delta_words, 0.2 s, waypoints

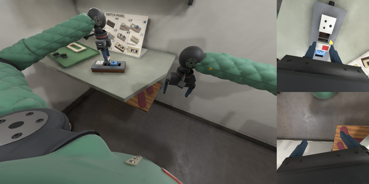R 209 391 344, 0 100 -2, -98 0 21, 110. L -213 310 594, 0 100 0, 3 0 100, 44. Base. Camera 1198, 0 74 67, 100 0 0

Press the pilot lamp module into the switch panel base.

R right 0 cw 1 L down 10 close 10 B500500500
